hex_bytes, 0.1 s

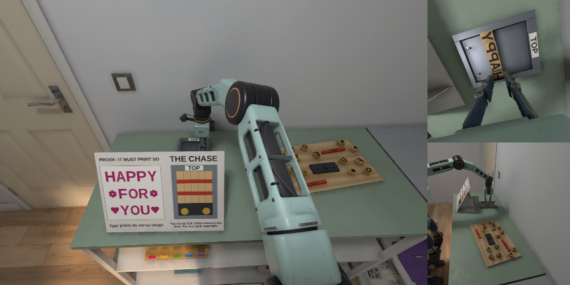R -48 708 659, -1 100 -1, 3 1 100, 29. Base. Camera 1568, 0 71 71, 100 0 0

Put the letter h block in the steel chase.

80180480E800800800D52800800800
